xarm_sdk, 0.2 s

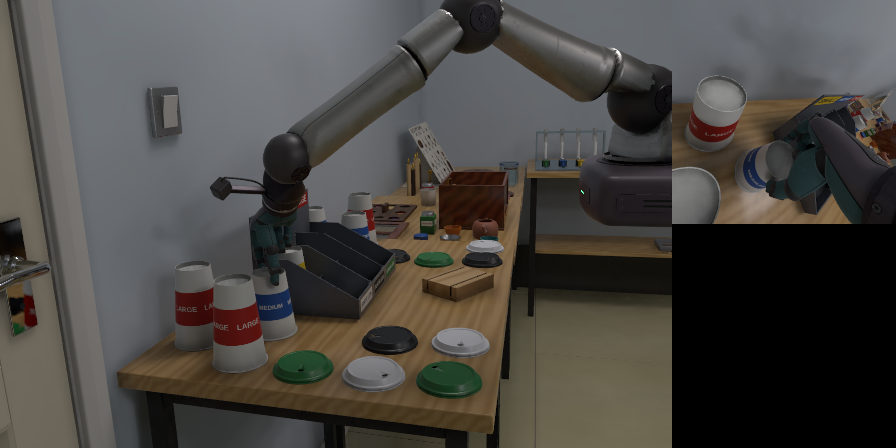R 675 242 113, 0 0 -100, 65 -76 0, 41, tips 15 8 125, 15 86 126, 6 43 74, -10 40 66, -21 39 60. Base. Camera 229 1168 427, 31 -92 -22, -95 -31 -5
arm.set_servo_cartesian([674.9, 241.9, 112.9, -180.0, 0.1, 40.7])
arm.set_gripper_position(367)
arm.move_thumb(14.9, 8.2, 124.7)
arm.move_index(14.9, 85.8, 126.1)
arm.move_middle(6.2, 43.3, 73.8)
arm.move_ring(-9.5, 39.8, 65.9)
arm.move_little(-21.3, 39.3, 59.6)
base.move(0.0, 0.0, 0.0)

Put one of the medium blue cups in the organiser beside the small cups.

arm.set_servo_cartesian([674.5, 241.7, 103.9, -179.9, -0.3, 40.7])
arm.set_gripper_position(345)
arm.move_thumb(14.9, 10.0, 124.7)
arm.move_index(14.8, 84.8, 125.1)
arm.move_middle(6.2, 43.3, 75.0)
arm.move_ring(-10.5, 39.9, 66.1)
arm.move_little(-21.2, 38.3, 59.8)
base.move(-0.1, 0.0, 0.0)
